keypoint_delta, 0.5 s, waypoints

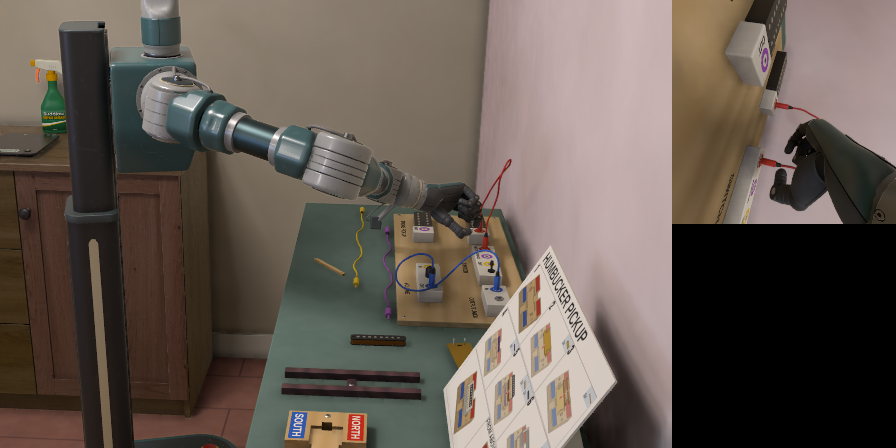R 297 639 1745, 75 50 -42, 54 -10 84, 13, tips 17 27 107, 17 67 108, 7 43 74, -10 40 66, -21 39 60. Base. Camera 713, 1 34 94, 100 -2 0

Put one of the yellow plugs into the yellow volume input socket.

R468456481490527516473547523t500499500i500500500m500500500r500500500l500500500 B500500500
